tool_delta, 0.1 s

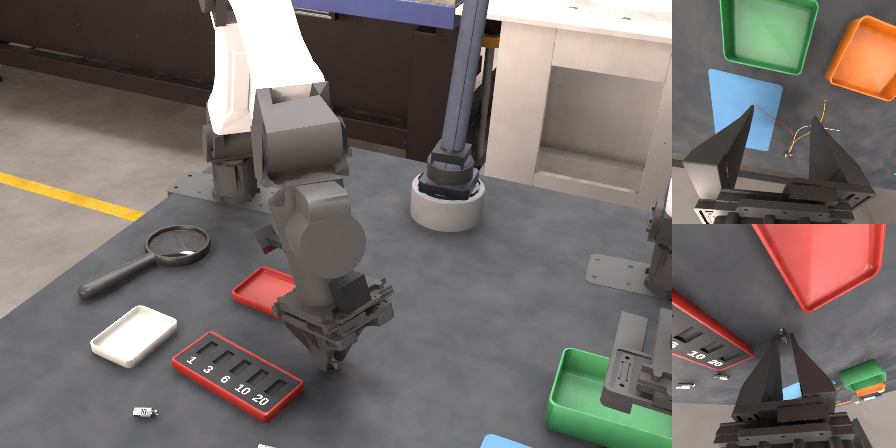R -6 540 617, 28 95 -16, 77 -12 63, 18. L 279 445 455, -3 100 4, 91 4 -42, 75. Camera 555, 0 52 85, 100 0 0

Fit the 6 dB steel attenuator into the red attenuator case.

R500500500500500500495
